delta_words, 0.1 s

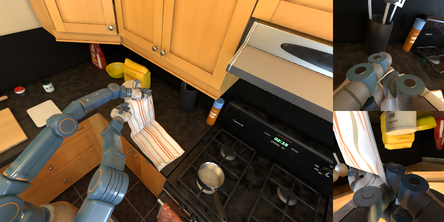R -186 697 648, 14 14 98, -98 -13 16, 0, tips 0 4 110, 24 0 115, -22 -8 110. L -64 695 764, 88 34 33, 43 -30 -85, 0, tips 0 -1 113, 22 -5 118, -22 -4 117. Camera 1870, 6 74 67, 100 -8 0

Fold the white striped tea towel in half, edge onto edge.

R left 7 up 22 away 8 ccw 1 tipright 1t500509492i492490492m506497498 L left 12 up 7 away 11 ccw 3 tipright 1t500488490i493511493m506509494
